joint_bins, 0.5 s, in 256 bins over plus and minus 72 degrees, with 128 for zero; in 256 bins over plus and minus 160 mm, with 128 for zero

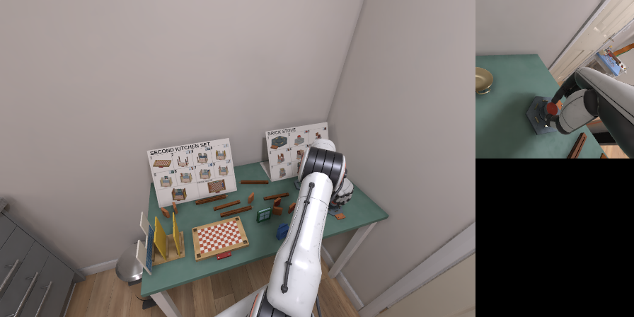R joints 52 53 68 -65 91 96, 354 -606 52, -3 -1 -100, -94 -34 3, 17, tips 21 40 176, 22 93 178, 10 64 89, -14 61 79, -31 59 72. Torso joints 517. Base. Camera 18 114 797, 71 -36 -61, -45 -89 0

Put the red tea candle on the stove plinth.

128 131 127 129 126 131 4 128 128 128 128 128 128 128 128 128 128 128 128 128 128 128 128 128 128 128
